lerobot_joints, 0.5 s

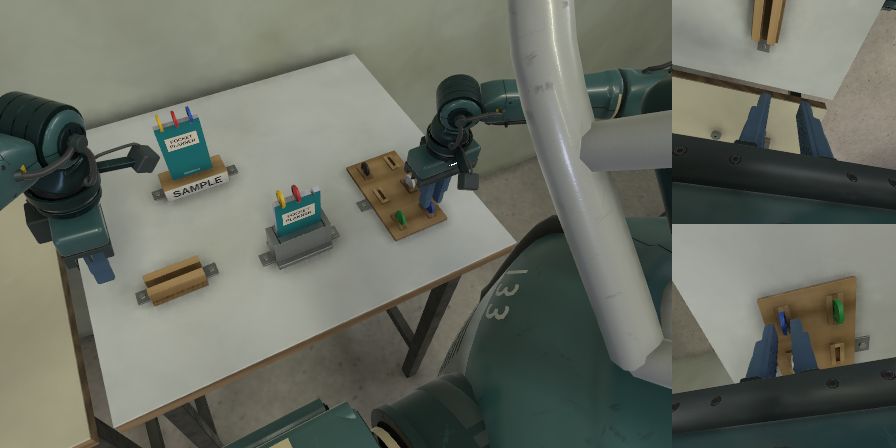R joints 68 44 -87 100 -107 80 -122, 444 -187 846, 0 1 -100, 1 100 1, 16. L joints 109 58 -115 103 -87 83 -48, 457 327 984, 1 11 -99, -100 1 -1, 30. Torso joints 420. Base. Camera 53 215 1492, 52 -28 -81, -46 -89 2
{"right_j1.pos": 68.3, "right_j2.pos": 43.8, "right_j3.pos": -87.3, "right_j4.pos": 100.5, "right_j5.pos": -107.2, "right_j6.pos": 80.4, "right_j7.pos": -121.8, "right_grip.pos": 14, "left_j1.pos": 108.7, "left_j2.pos": 58.5, "left_j3.pos": -115.1, "left_j4.pos": 102.6, "left_j5.pos": -87.4, "left_j6.pos": 83.2, "left_j7.pos": -48.3, "left_grip.pos": 27, "t1.pos": 420.3, "forward.pos": 0.0, "left.pos": 0.0, "turn_left.pos": 0.0}

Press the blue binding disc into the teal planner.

{"right_j1.pos": 67.0, "right_j2.pos": 43.3, "right_j3.pos": -87.9, "right_j4.pos": 99.3, "right_j5.pos": -108.4, "right_j6.pos": 78.9, "right_j7.pos": -122.1, "right_grip.pos": 0, "left_j1.pos": 108.7, "left_j2.pos": 58.5, "left_j3.pos": -115.1, "left_j4.pos": 102.6, "left_j5.pos": -87.4, "left_j6.pos": 83.2, "left_j7.pos": -48.3, "left_grip.pos": 27, "t1.pos": 420.3, "forward.pos": 0.0, "left.pos": 0.0, "turn_left.pos": 0.0}
